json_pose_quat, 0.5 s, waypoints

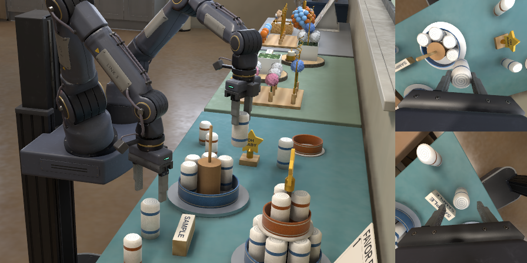R 319 -398 131, 0 0 -100, -86 50 0, 75. L 497 -82 233, 0 -1 -100, 48 88 -1, 46. Base. Camera 679 -1606 781, -19 91 -36, 98 21 3
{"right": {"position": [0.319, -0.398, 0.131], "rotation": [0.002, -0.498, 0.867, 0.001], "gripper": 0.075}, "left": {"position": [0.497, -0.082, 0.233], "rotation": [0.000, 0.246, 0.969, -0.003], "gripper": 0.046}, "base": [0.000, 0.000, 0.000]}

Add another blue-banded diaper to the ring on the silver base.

{"right": {"rotation": [0.002, -0.498, 0.867, 0.002]}, "left": {"position": [0.482, -0.154, 0.213], "rotation": [-0.001, 0.269, 0.963, -0.002], "gripper": 0.040}}
